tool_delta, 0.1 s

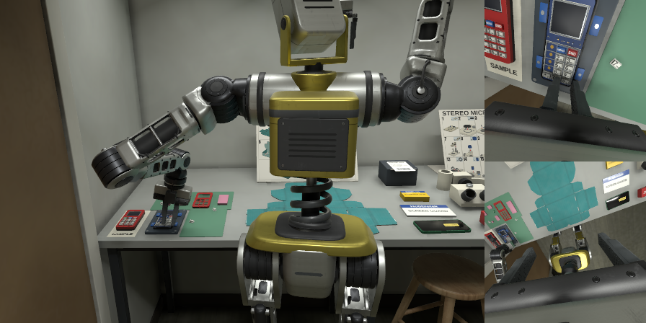R 257 34 1181, 0 100 0, 99 0 -17, 110. L -252 556 1118, -22 97 -4, 97 22 -5, 20. Base. Camera 589, -1 31 95, 100 3 0

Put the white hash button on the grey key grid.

R500500500 L500500500500500500507
